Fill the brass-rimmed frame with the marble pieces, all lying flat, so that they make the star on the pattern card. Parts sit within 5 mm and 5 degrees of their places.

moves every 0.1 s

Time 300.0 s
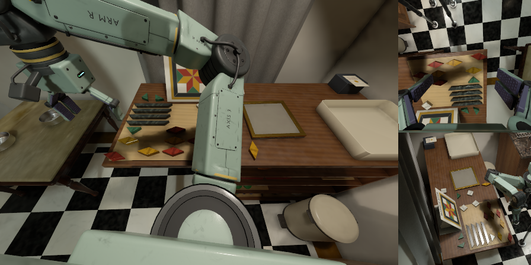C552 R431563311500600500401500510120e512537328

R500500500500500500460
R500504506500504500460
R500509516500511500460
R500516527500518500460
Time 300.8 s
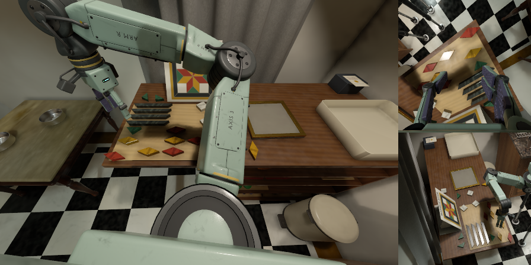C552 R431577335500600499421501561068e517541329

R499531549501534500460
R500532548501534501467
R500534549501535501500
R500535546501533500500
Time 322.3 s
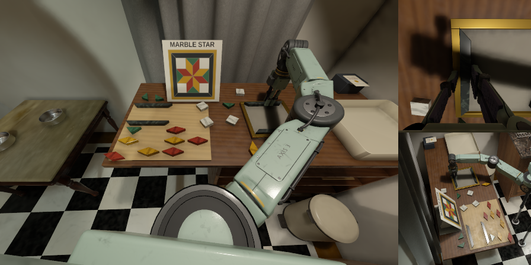C552 R591613392500600500504500400030e567560306

R488474500
R474473499
R461478499
R452486499500501500500
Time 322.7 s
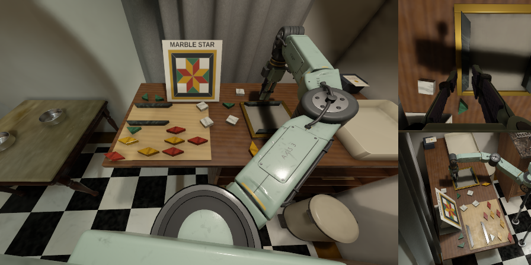C552 R578603392500600500504500400031e567554304

R449493499
R448497500e500498498
R446499500
R447501499
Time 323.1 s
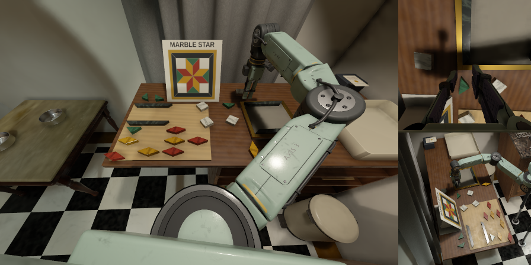C552 R556602392501600500503500400031e567552303

R447500499
R447500499500501501500
R447500499
R447500499
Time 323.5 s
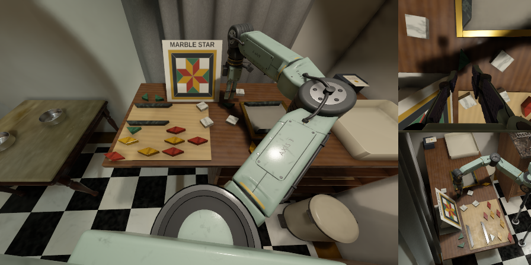C552 R533602391500600500502500400031e563550306

R447500500
R447500500
R447500499
R447500499500501500500
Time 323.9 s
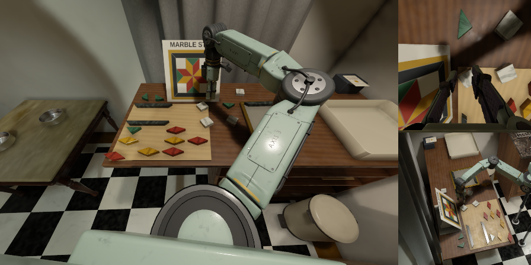C552 R510602391500600500502500400031e556548312

R448500499
R448500499
R446500499
R446500499
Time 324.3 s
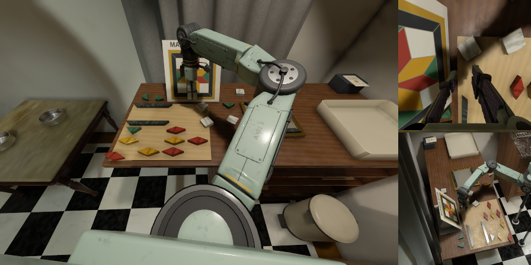C552 R487602391501600500501500400031e545547320

R447500500
R448500500500501501500
R447500499
R448500499e464504515
